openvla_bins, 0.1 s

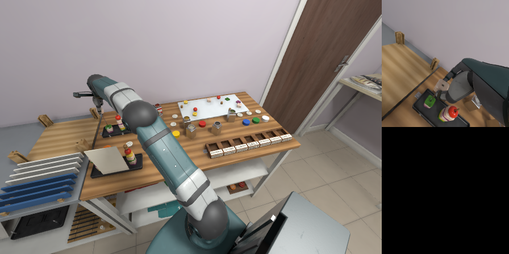R -508 -96 797, -25 77 58, -42 -63 66, 15, tips 15 26 124, 15 67 125, 7 45 64. Base. Head -42 44. Camera 1521, 0 -72 -69

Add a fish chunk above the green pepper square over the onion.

128 129 130 131 125 128 1 128 128 128 128 128 128 128 128 128 128 128 128 128 128
